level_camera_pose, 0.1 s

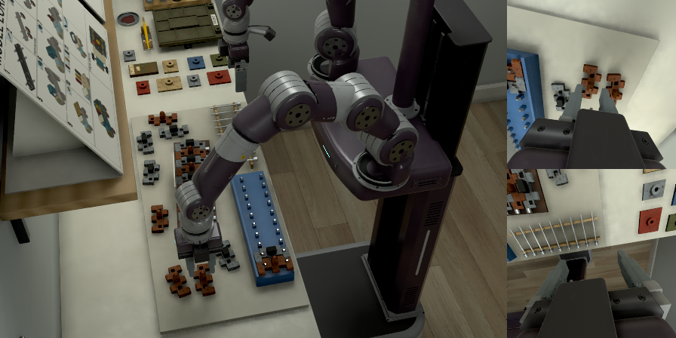R -48 1184 1485, 0 100 0, -22 0 98, 94. L -119 1262 911, 0 100 0, -98 0 -21, 34. Base. Camera 1331, 0 72 69, 100 0 0
R488796621500600500478500598094 L470816478500600500402500479034 B500500500

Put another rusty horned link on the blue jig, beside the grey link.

L470817478500600500402500479034
